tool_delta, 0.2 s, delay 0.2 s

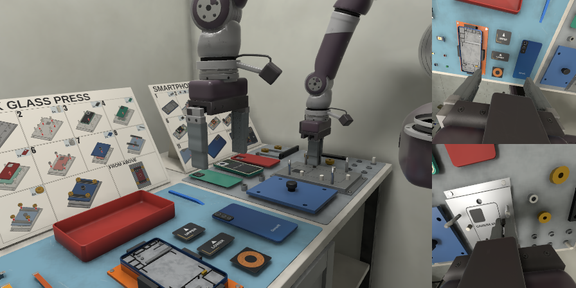R 279 286 866, -1 100 0, 66 0 76, 9. L 3 147 503, -1 100 1, 65 0 76, 94. Base. Camera 322, -1 25 97, 100 4 0

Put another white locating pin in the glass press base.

R500500508500500500497 L500500500 B500500500
